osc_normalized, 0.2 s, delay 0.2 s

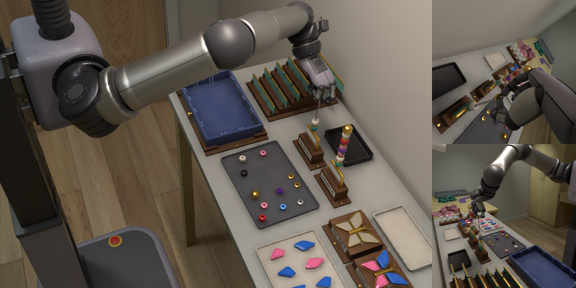R 582 -170 201, 0 0 -100, 17 -99 0, 4, tips 15 27 91, 15 49 91, 6 37 53, -8 36 48. Base. Camera -2 -937 1088, 26 61 -75, 92 -39 0

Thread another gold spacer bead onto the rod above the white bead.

[0.002, 0.005, -0.007, 0.000, 0.000, 0.000, 0.90, -0.002, -0.036, 0.012, -0.001, 0.025, 0.007, 0.000, 0.000, 0.000, 0.000, -0.006, 0.000, 0.000, 0.000, 0.000]
